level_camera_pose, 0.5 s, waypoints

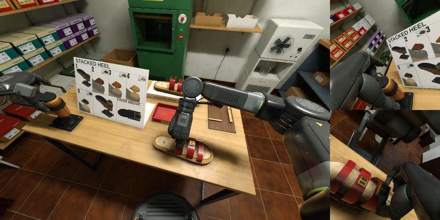R 65 458 247, -5 99 10, -30 8 -95, 16, tips 17 25 107, 18 66 108, 6 45 63, -10 43 56, -22 42 51. L -407 281 316, -11 92 39, 23 40 -89, 63, tips 15 7 124, 15 -100 126, 7 -43 74, -10 -40 66, -22 -39 59. Base. Head 0 46. Camera 555, 0 75 66, 100 0 0
R516614312495599510470508405016t500500500i500500500m500500500r500500500l500500500 L398570329489592539523540411063t500500500i500500500m500500500r500500500l500500500 B500500500 E500500

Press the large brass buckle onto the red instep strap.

R516615312495599510470508405000t499503498i501491496l501499501 Lr500499500l500500499 E499500
